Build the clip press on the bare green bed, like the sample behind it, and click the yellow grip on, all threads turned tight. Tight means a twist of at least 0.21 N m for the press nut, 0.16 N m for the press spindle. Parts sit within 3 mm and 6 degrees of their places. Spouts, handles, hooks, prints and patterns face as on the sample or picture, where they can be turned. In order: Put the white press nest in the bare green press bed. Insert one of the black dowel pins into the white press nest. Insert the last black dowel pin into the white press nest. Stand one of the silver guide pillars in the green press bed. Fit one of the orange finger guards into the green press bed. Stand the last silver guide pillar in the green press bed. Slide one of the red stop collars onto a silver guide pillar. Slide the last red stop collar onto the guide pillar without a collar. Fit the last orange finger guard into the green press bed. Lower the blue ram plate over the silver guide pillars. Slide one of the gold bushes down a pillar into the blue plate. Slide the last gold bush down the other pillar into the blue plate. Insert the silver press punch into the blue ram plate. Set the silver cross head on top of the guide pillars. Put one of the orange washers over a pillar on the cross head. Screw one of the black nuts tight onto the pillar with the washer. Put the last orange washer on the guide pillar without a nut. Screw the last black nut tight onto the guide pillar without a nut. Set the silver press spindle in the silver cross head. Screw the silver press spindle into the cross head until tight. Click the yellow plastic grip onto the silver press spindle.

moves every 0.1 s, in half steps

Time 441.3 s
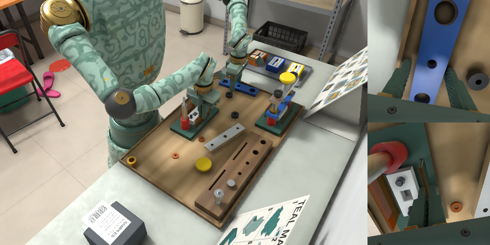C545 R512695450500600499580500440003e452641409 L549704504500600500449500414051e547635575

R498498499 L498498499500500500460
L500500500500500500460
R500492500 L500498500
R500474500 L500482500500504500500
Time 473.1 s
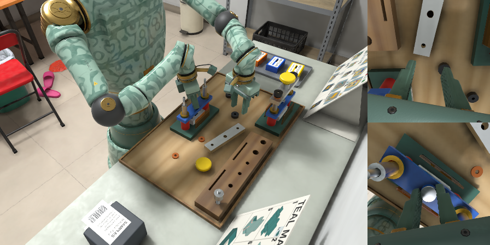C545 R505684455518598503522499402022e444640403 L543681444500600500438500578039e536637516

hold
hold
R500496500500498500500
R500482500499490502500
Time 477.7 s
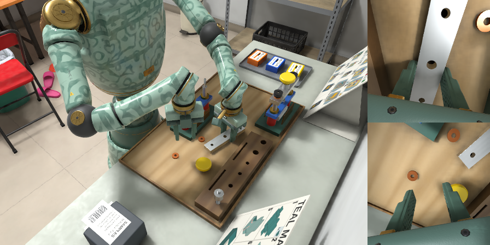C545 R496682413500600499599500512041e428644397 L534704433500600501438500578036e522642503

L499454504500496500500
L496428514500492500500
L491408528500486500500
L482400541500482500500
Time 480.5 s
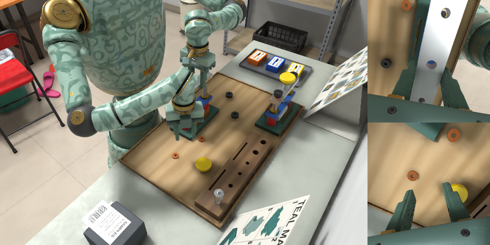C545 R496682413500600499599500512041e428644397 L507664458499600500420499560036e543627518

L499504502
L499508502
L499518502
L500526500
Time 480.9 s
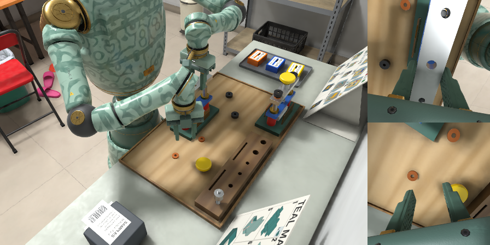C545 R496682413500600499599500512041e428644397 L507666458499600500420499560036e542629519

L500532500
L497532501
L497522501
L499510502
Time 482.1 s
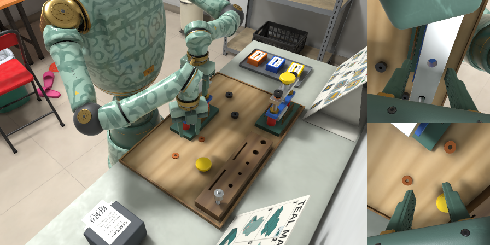C545 R499682417500600500597500523041e432645399 L508672458499600500419500558051e541633520

R534534547500464500500 L517452518500476500500e526460512
R534538547500464500500e533540551 L531450530500468500500e534452528
R533542544500464500500 L543460543500464500500e537456546
R528544540498466499500 L549478552502464501500e533472558
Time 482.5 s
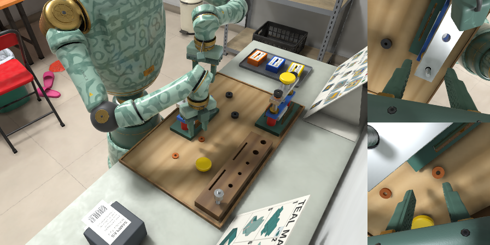C545 R507691427499600500586501551041e439652409 L515662465499600499407500536051e547624526

R521540531499472497500 L554494555502466501500
R514532519501480498500 L554504555501466498500
R506518509500488500500 L554512555501464498500
L553518554500464500500e512508573
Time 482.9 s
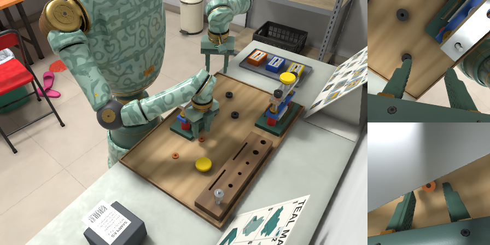C545 R510697431499600500579501561041e441657415 L525663475500600500401500514051e553622541

L554524553500464500500e506516571
L550528550503464499500e502516566
L549534549503466499500
L548538547501466498500
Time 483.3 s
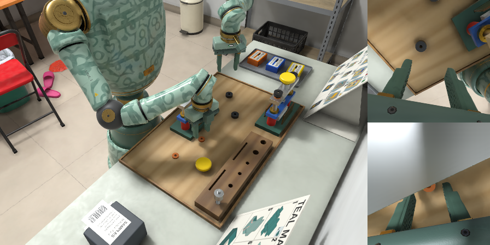C545 R510697431499600500579501561041e441657415 L538670487500600500401500485051e553625555

R500500500 L545544544500466500500
L537546539500466500500
L526544527501472498500
L514536514501480498500
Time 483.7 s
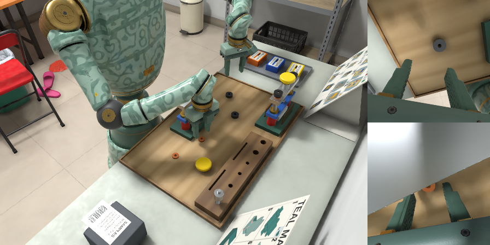C545 R510697431499600500579501561041e441657415 L545679494500600501407500463051e552629565

L506520506500490500500
hold
hold
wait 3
L498498499
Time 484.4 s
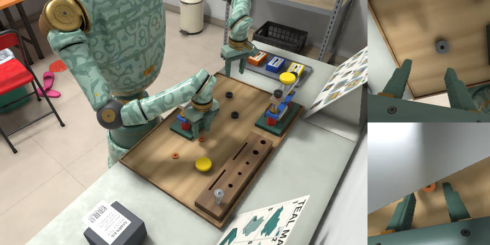C545 R510697431499600500579501561041e441657415 L545681495500600501408500461051e551631566

hold
hold
hold
R498514499
R499530497
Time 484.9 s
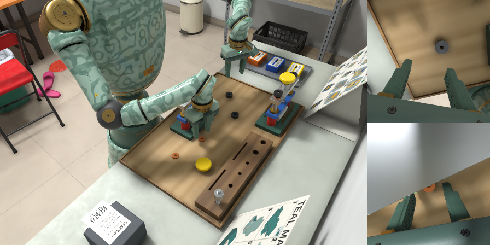C545 R510698431499600500579501561041e441657416 L545681495500600501408500461051e551630566

R498536499
R500530500
R500516500
hold
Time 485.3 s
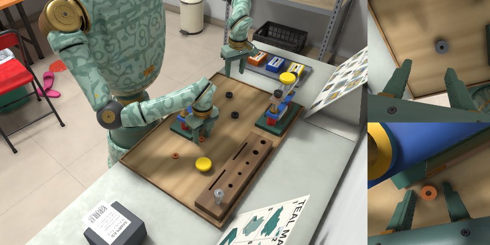C545 R510704430499600500579501561041e440659418 L545681495500600501408500461051e551630566

hold
R498500499498500499460
R498500499498500499460
R497500501500500500476
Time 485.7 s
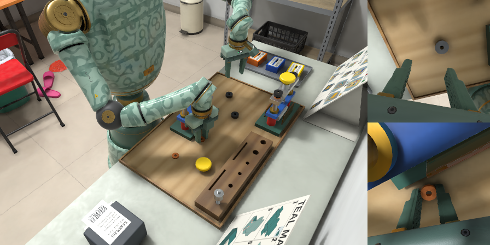C545 R510704430500600499579501561022e439659418 L545681495500600501408500461051e551630566

hold
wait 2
R500496500
R500480500500502500500
R502458504501506498500
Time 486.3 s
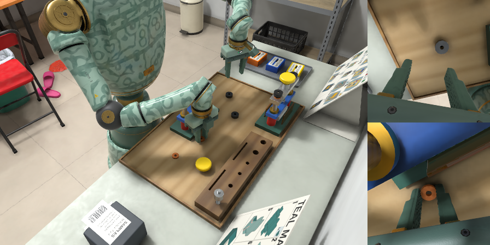C545 R510704430500600499579501561022e440659417 L545681495500600501408500461051e551631566

R511434512500514500500
R521416523500522500500
R526408537500528500500
R527408547502530501500e558424474
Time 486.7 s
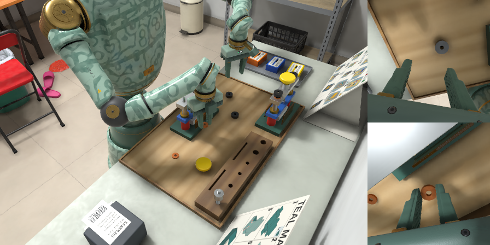C545 R514687435501600499587500549022e447650413 L545681495500600501408500461051e551630566

R523410556502530501500e559414477
R516414566502530501500e555416489
R506420574500530500500
R497426580500530500500
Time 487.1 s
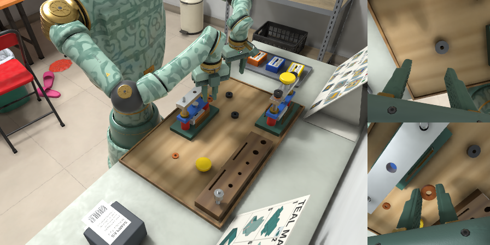C545 R517669448500600499596500528022e459633410 L545681495500600501408500461051e551630566

R490440587502530501500
R484454588502528501500
R484476578502522501500
R488492562503516499500e522490524
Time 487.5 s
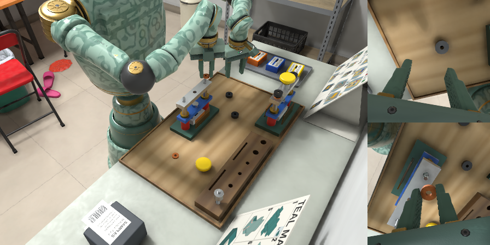C545 R515659466500600499600500509022e467620414 L545681495500600501408500461051e551631566

R494500534503510499500
hold
hold
hold
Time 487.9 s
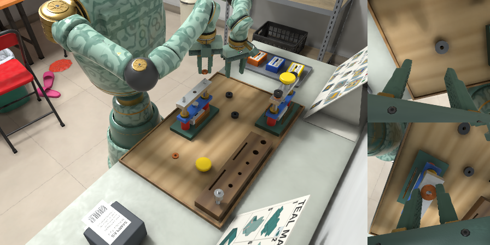C545 R514659470500600500600500505022e468621416 L545681495500600501408500461051e551631566

R500506493
R500514486
R500518486
R499516490
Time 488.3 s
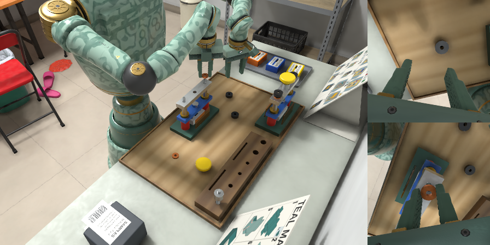C545 R514662467500600500600500505022e467623415 L545681495500600501408500461051e551631566

R499512497
R500508500
R500508500
R498510499
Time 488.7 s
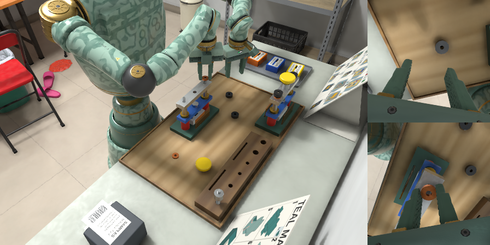C545 R514664467500600500600500505022e466625415 L545681495500600501408500461051e551631566

R497518501
R499524502
R500520500
R500510500
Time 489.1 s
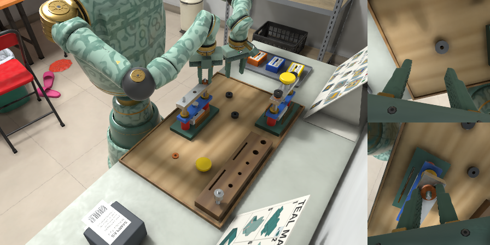C545 R514668467500600500600500505022e466628416 L545681495500600501408500461051e551631566

hold
hold
R500500500500500500520
hold
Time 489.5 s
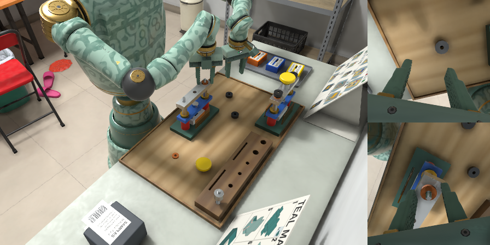C545 R514669467500600500600500505042e465629416 L545681495500600501408500461051e551631566

hold
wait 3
R498494499 L497500501
R501476491500502500500 L493502496
R504460476500504500500e500472486 L491510489
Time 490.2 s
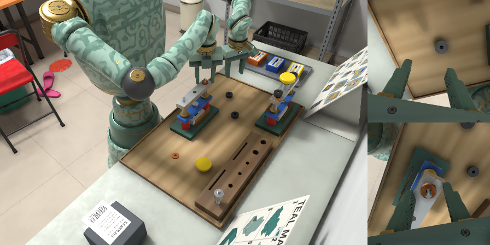C545 R514667467500600500600500504042e466627415 L544681494500600500408500461051e551631566

R509466443500504500500e486480474 L484536480
R509484415500506500500e471492461 L481560475
R501510397500506500500e457514457 L482566476
R489530397500506500500e446532459 L487556484
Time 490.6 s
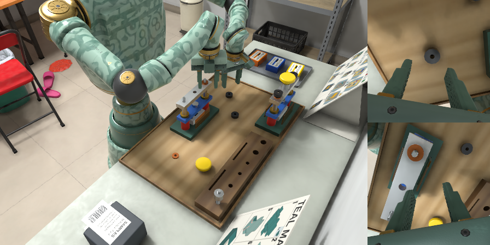C545 R516663450500600500600500500042e460625408 L541692490500600501408500461051e548638561

R478544403498506499500e438542463 L493532493
R467550408498508499500e434544466
R456558415497508501500e426546470
R448562422499506502500e423546475
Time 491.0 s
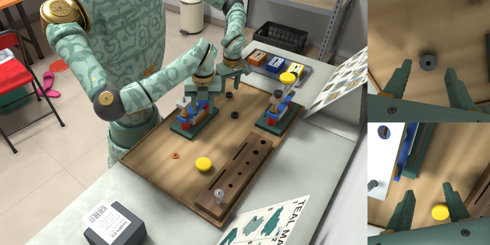C545 R509674431500600500600500495042e446635400 L540696489500600501408500461051e547640560

R443562431500506500500e420546480
R436564438500508500500e415544484
R430564446498508499500
R429562455498506499500
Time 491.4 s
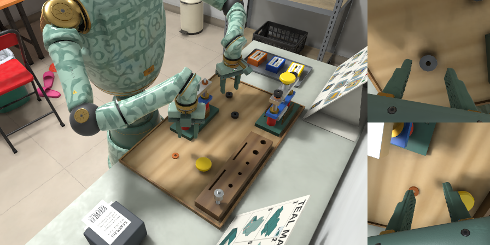C545 R496688417500600500599500490042e427644397 L540696489500600501408500461051e547640561

R442554468500504500500
R457540481500504500500
R477522492
hold
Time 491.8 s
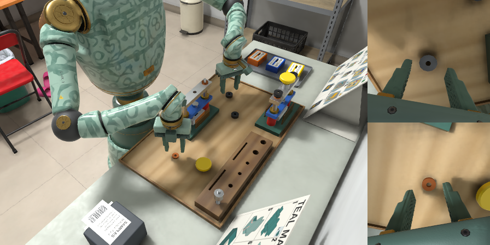C545 R487697412501600500599499487042e416648397 L540696489500600501408500461051e547640561

R500500500
hold
hold
hold
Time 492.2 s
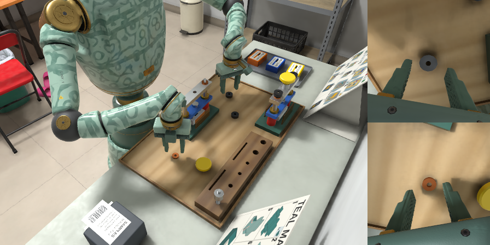C545 R487697412500600500599500487042e416648397 L540696489500600501408500461051e547640561

R500514500 L500516500
R503530499 L501532498
R502536501 L501536498
R500530500 L500530500
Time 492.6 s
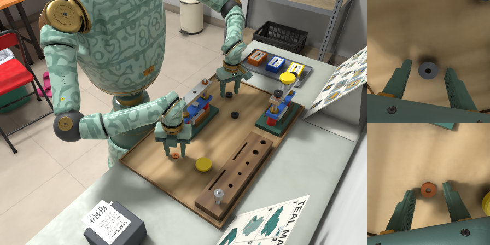C545 R487703412500600500599500487042e416650398 L541702489500600501408500461051e546643560

R500518500 L499518502
hold
hold
hold
L500500500500500500460
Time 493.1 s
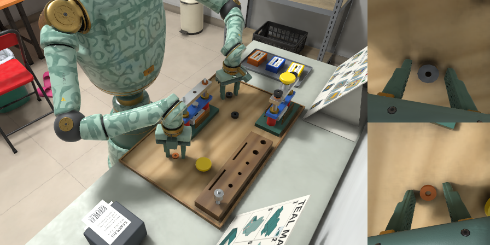C545 R487704412500600500599500487042e416651399 L541704489500600501408500461051e545644560

L502500501500500500460
L502498501500500500461
hold
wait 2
L500492500500498500500
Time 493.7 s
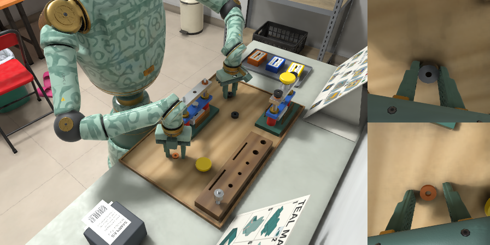C545 R487704412500600500599500487042e416651399 L541704489500600501408500461029e545644560

L499478502500496500500
L497462501500490500500
L497452498500478500500
L492448494500470500500
